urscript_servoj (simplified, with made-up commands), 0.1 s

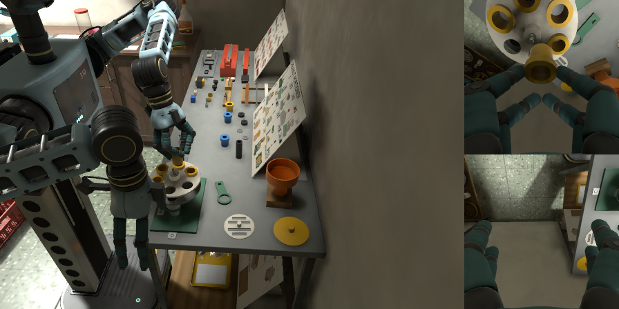R joints -15 106 30 106 -71 99 114, 404 -401 1147, 0 0 -100, 0 100 0, 112, tips 19 -66 131, 19 66 131, -19 66 131, -19 -66 131. L joints 121 6 -103 101 -77 65 144, 409 -105 1097, 26 -20 -94, 63 78 1, 32, tips 18 23 131, 19 -25 131, -19 -8 127, -19 9 127. Torso joints 740. Base. Camera 588 -749 1631, -5 77 -64, 100 6 0
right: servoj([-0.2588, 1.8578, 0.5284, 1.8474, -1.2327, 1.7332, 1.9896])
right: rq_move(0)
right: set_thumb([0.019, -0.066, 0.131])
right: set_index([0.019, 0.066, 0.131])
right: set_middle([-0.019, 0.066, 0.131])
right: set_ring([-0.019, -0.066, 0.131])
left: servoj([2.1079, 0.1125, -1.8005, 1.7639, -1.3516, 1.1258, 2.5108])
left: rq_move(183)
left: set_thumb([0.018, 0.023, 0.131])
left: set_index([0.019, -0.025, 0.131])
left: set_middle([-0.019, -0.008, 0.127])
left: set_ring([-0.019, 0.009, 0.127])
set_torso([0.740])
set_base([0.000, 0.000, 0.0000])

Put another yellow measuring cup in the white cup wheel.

right: servoj([-0.2599, 1.8590, 0.5293, 1.8470, -1.2305, 1.7319, 1.9901])
left: servoj([2.0735, -0.0904, -1.8129, 1.6227, -1.3801, 1.1011, 2.6075])
left: rq_move(216)
left: set_thumb([0.018, 0.012, 0.128])
left: set_index([0.019, -0.008, 0.126])
set_base([0.000, 0.000, 0.0002])
